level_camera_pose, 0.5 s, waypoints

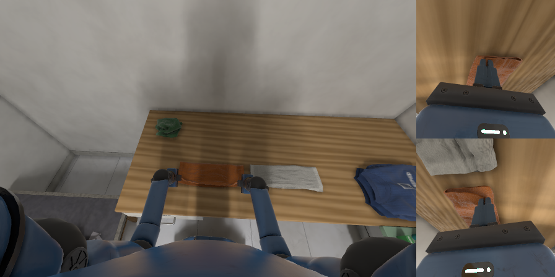R 188 927 349, -13 92 38, -8 37 -93, 3. L -173 928 381, 16 92 36, 2 -37 93, 4. Base. Head 3 54. Camera 1758, 0 81 58, 100 0 0
R547732337487592538492537407003 L457732345516592536502463593004 B500500500 E500500

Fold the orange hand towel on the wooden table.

R550724332487592537492536407031 L454724339516592535502465593031
